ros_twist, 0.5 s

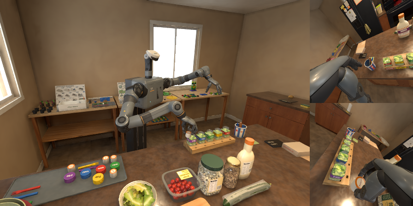R 515 -146 179, 0 0 -100, 84 54 0, 33, tips 16 22 124, 26 72 124, 6 71 124, -13 42 57. L 514 382 359, 1 -1 -100, -100 0 -1, 96, tips 17 13 122, 29 -106 123, 6 -107 125, -18 -107 121. Base. Camera 856 -1037 701, -55 77 -32, 81 58 1

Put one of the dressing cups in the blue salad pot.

right_twist: {linear: {x: 0.067, y: 0.258, z: -0.002}, angular: {x: 0.00, y: 0.00, z: 0.22}}
right_gripper: {position: 0.018}
right_thumb: {thumb_x: 0.000, thumb_y: 0.000, thumb_z: 0.000}
right_index: {index_x: 0.000, index_y: 0.000, index_z: 0.000}
right_middle: {middle_x: 0.000, middle_y: 0.000, middle_z: 0.000}
right_ring: {ring_x: 0.000, ring_y: 0.000, ring_z: 0.000}
left_twist: {linear: {x: 0.000, y: 0.000, z: 0.000}, angular: {x: 0.00, y: 0.00, z: 0.00}}
left_gripper: {position: 0.096}
left_thumb: {thumb_x: 0.000, thumb_y: 0.000, thumb_z: 0.000}
left_index: {index_x: 0.000, index_y: 0.000, index_z: 0.000}
left_middle: {middle_x: 0.000, middle_y: 0.000, middle_z: 0.000}
left_ring: {ring_x: 0.000, ring_y: 0.000, ring_z: 0.000}
cmd_vel: {linear: {x: 0.000, y: 0.000}, angular: {z: 0.000}}
